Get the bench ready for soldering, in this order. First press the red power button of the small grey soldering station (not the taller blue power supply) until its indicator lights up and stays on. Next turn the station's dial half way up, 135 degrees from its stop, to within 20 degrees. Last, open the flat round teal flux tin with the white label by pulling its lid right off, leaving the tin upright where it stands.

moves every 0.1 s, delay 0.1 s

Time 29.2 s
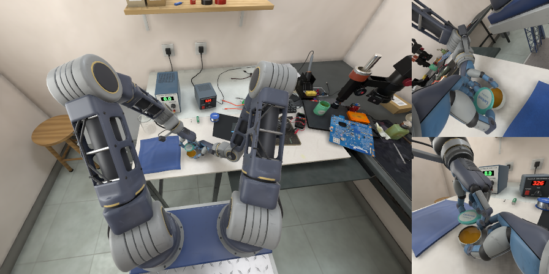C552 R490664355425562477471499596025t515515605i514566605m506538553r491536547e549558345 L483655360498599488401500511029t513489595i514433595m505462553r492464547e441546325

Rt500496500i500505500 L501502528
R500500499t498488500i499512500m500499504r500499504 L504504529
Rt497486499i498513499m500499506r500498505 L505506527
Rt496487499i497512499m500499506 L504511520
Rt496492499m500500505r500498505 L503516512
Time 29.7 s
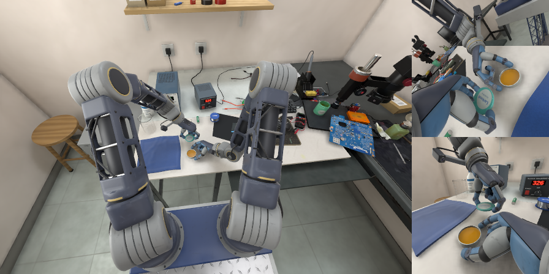C552 R490664355425562477471499596042t515503605i514578605m506537558r492535551e549558345 L484658375498599488401500511029t513489595i514433595m505462553r492464547e444555333

Rt496495499r500498505 L501517505
Rt497503500i499497500m500500502r500500504 L500514501
Rt498512501i500488501m500500499r500501500 L500509499
Rt499518500i501482501m500500497r500500497 L500505500
Rt499519500i500482501r500500497 L500503499
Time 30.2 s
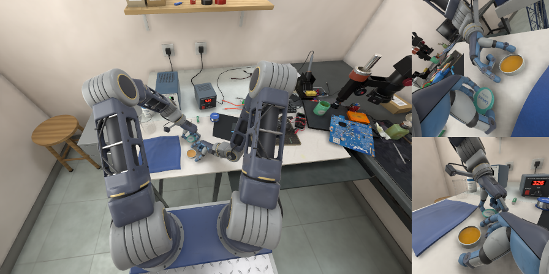C552 R490664355425562477471499596040t515504605i513576606m506537561r491534555e549558345 L485665377498599488401499511029t513489595i514433595m505462553r492464547e443560336

Rt499512499i500487499m500500497 L500502499
Rt499505499m500500497r500500498
Rt498499500i499499499r500500498
Rt498497500i499502500r500501498
Rm500500502r500501500
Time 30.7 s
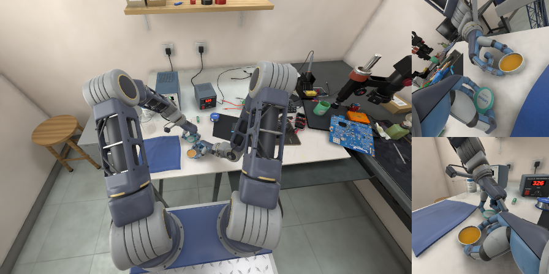C552 R490664355425562477471499596025t515514604i514567605m506537556r492533551e549558345 L485665377498599489401499511029t514489594i514433595m505462553r492464547e443560336

R501500499m500500503r500500502 Lt501490499i501509498
R503497500 Lt500497500i500503500
R507492502t498495500i499506500m500500503r500500503 Lt500501502i500499502
R509487502t499491500i499507500 Lt499502503i500498504
R511484502m500500503r500500502 L500501499
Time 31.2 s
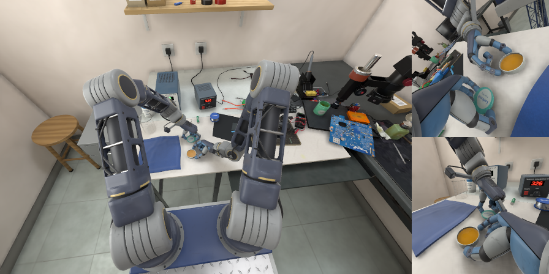C552 R492662355425562477471500596031t513510604i513571606m506537560r492534554e550555342 L485665377498599489401499511031t514490595i514431596m505462553r492464547e443560336

R513480503 L500501498t500501502
R514476504r500500501 L500501498t500501502
R514474503t500499500e508477477 L500501498
R514475503t500499500 L500498498i500498501
R514476503 L500489498i500498501
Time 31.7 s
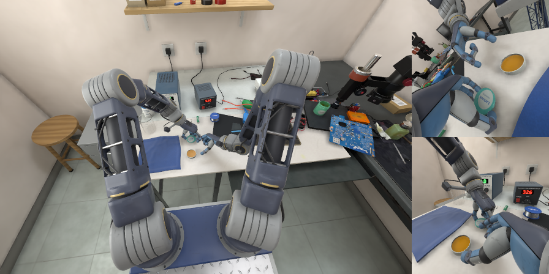C552 R499650357425562477471500596040t513503604i512575606m506537562r491534555e553543332 L485664377498599489401500511032t514492597i514431599m505462553r492464547e443559336

R513477503 L499477499t500500501
R512477503 L496466498t500501500i500499500m500501502r500501502
R512479503 L493460496t499503499i499497499m500501506r500501504e504475482
R509483502 L488455495t499504499m500502506r500501504
R506488501 L485454495i499497499m500500506r500501505
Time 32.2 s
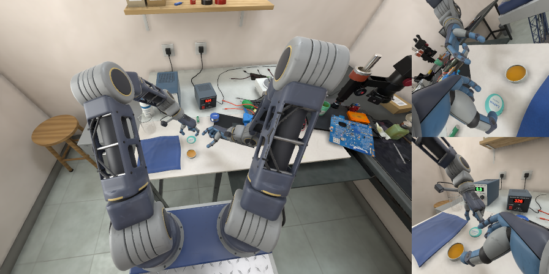C552 R506639359425562477471500596041t513503604i512575606m506537562r491534555e553535321 L483649376498599489401499511035t514494598i513427599m505463557r492465550e444548327

R503493500 L487463495t499502500i500498500m500500504r500501504
L491475496
L496488498t500501500i500499500r500500502
L498496499t500501500m500500501
hold
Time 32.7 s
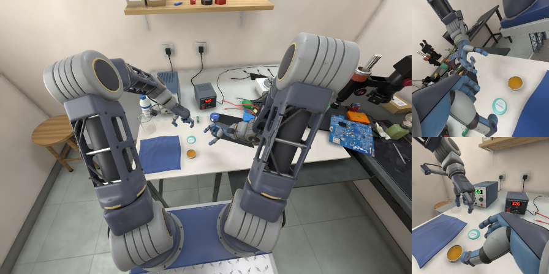C552 R507637360425562477471500596041t513503604i512575606m506537562r491534555e553534320 L478636375498599489401499511039t513496598i513425598m505464562r492466555e444542321

hold
hold
hold
hold
hold
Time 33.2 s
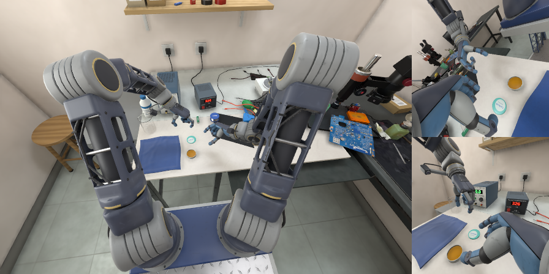C552 R507637360425562477471500596041t513503604i512575606m506537562r491534555e553534320 L477636375498599488401499511040t513497598i513425598m505464562r492466555e444542321

hold
hold
hold
hold
hold
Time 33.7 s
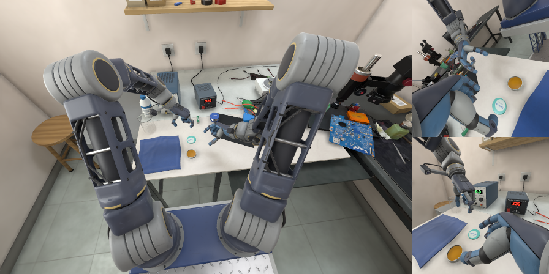C552 R507637360425562477471500596041t513503604i512575606m506537562r491534555e553534320 L477636375498599488401499511040t513497598i513425598m505464562r492466555e444542321

done
